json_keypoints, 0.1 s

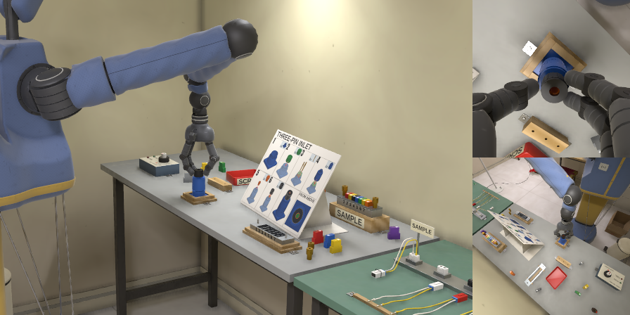R 689 -144 116, 0 0 -100, -44 90 0, 31, tips 0 -27 176, 15 26 177, -15 26 178. Camera -1012 -2245 859, 65 72 -25, 75 -66 1
{"arm": {"points": [689.3, -144.4, 235.8, 700.2, -166.8, 115.7, 678.1, -121.4, 115.9], "thumb": [0.0, -26.9, 175.9], "index": [15.2, 25.7, 177.4], "middle": [-15.2, 26.5, 177.6]}}

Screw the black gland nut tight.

{"arm": {"points": [691.0, -143.3, 236.4, 710.2, -158.7, 116.3, 671.3, -127.1, 116.5], "thumb": [0.0, -27.0, 175.9], "index": [15.2, 25.2, 177.9], "middle": [-15.2, 25.6, 177.7]}}
